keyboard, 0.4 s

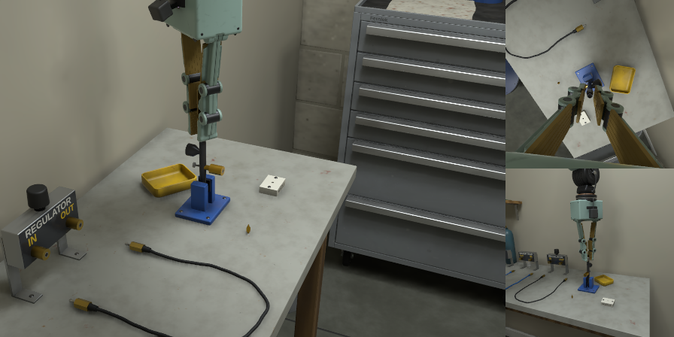R -71 435 939, 0 100 0, -55 0 83, 19. Camera 606, 1 48 88, 100 -3 0

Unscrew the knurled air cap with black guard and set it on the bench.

> e34
